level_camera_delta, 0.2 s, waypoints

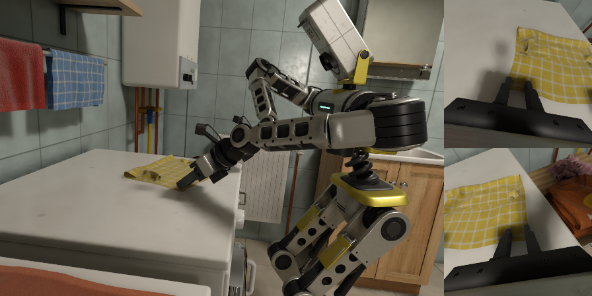R 10 248 896, -72 66 22, 29 0 96, 26. L -76 250 687, -68 66 32, 42 0 91, 28. Base. Camera 1120, 2 22 98, 100 -8 0

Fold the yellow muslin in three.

R501505499 L499503502 B500500500
